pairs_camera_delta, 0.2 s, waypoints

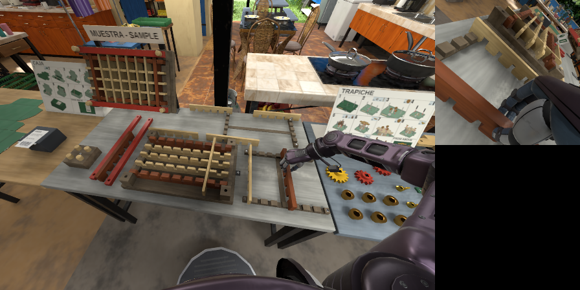R 298 103 641, 0 64 76, -99 -11 10, 13, tips 13 26 105, 20 51 106, 6 52 105, -8 34 56, -18 32 50. Base. Camera 607, 0 -65 -76

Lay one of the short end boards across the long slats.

position x=+0 y=+0 z=+0 rotation rx=+0.1 ry=-0.1 rz=+0.2 grip=-13 thumb thumb_x=+2 thumb_y=+17 thumb_z=-6 index index_x=-1 index_y=-6 index_z=-3 middle middle_x=-1 middle_y=-7 middle_z=-3 ring ring_x=+0 ring_y=+0 ring_z=-2 little little_x=+1 little_y=+0 little_z=-1 | base forward=+0 left=+0 turn_left=+0.0
